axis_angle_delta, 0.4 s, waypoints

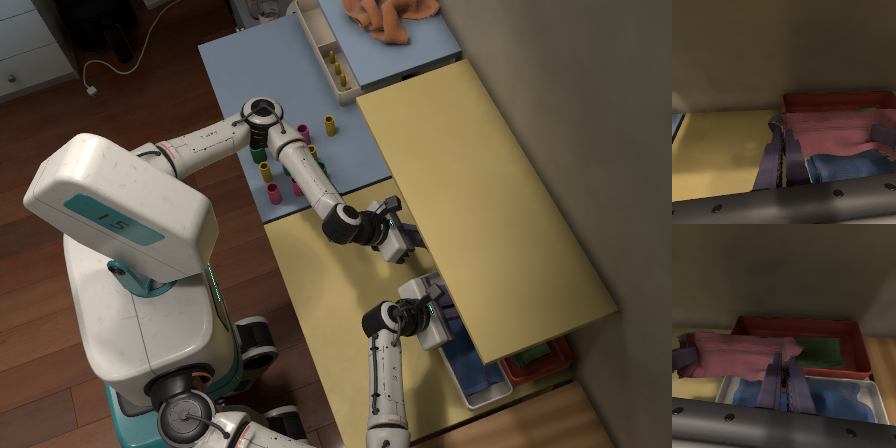R 599 -145 125, 75 11 -65, 1 -99 -16, 8. L 600 12 126, 75 -10 -65, 0 -99 15, 6. Base. Camera 267 -600 1515, 9 46 -88, 93 -35 -9

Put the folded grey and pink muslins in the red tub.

right position: 9.2 -8.1 -1.8; rotation: 0.00 1.00 0.01 2.9; gripper: 0.5
left position: 9.2 -7.8 -1.8; rotation: -0.02 1.00 -0.07 2.7; gripper: 0.0
base: 0.0 0.0 0.0
